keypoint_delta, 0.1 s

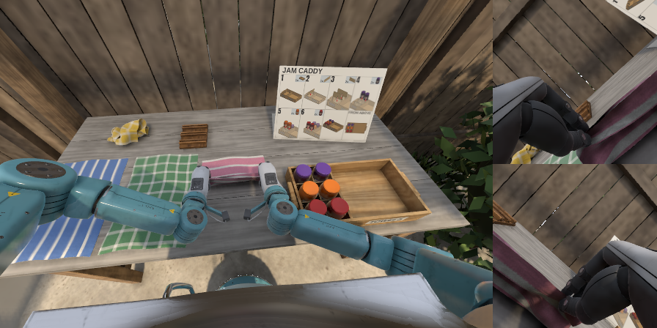R 56 533 359, -5 81 58, -7 -59 81, 0, tips 15 33 124, 21 46 124, 4 45 125. L -139 531 343, -5 81 59, 7 59 -81, 0, tips 15 -35 125, 21 -49 125, 5 -49 126. Base. Camera 1395, 0 80 60, 100 0 0

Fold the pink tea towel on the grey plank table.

R501509491500503496500498503t504533484i497479489m501491494 L500510490501500500501500500t504464483i497523488m501511493
